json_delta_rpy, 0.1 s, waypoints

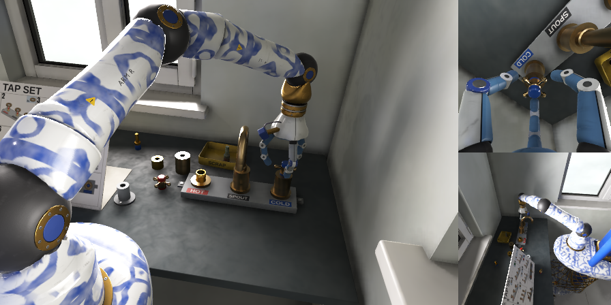R 611 -181 122, -1 0 -100, 86 50 -1, 61, tips 0 -39 146, 34 19 146, -33 19 146. Base. Camera -78 -299 564, 79 32 -52, 40 -91 6

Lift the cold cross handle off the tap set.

{"arm": {"position": {"x": 0.4, "y": -0.1, "z": -8.7}, "rotation": {"roll": 0.0, "pitch": -0.1, "yaw": 0.0}, "thumb": {"thumb_x": 0.0, "thumb_y": 1.0, "thumb_z": 0.0}, "index": {"index_x": -0.9, "index_y": -0.5, "index_z": 0.0}, "middle": {"middle_x": 1.0, "middle_y": -0.4, "middle_z": 0.0}}, "base": {"forward": 0.1, "left": 0.1, "turn_left": 0.0}}
